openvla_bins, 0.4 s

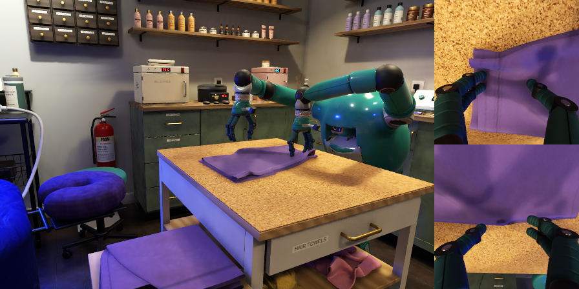R 100 -33 1214, -2 98 22, -84 10 -53, 69, tips 0 -44 145, 12 42 146, -12 42 146. L 347 31 1234, -2 98 22, -84 10 -53, 69, tips 0 43 146, 12 -42 147, -12 -44 146. Base. Camera 1102, 1 -97 -22

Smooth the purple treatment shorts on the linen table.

128 128 128 128 128 128 140 128 128 128 128 128 128 128 128 128 136 131 115 128 128 128 141 128 128 128 128 128 128 128 128 128 128 128 128
